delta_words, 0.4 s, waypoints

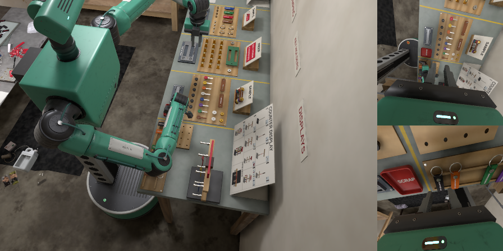R -113 1220 784, -37 93 6, -17 0 -99, 40. L 44 838 977, -1 100 0, 99 1 -17, 21. Base. Camera 1299, 1 85 52, 100 -1 0

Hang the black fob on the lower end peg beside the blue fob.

R left 22 down 56 away 5 tipaway 0 L right 0 tipaway 0 B500500500
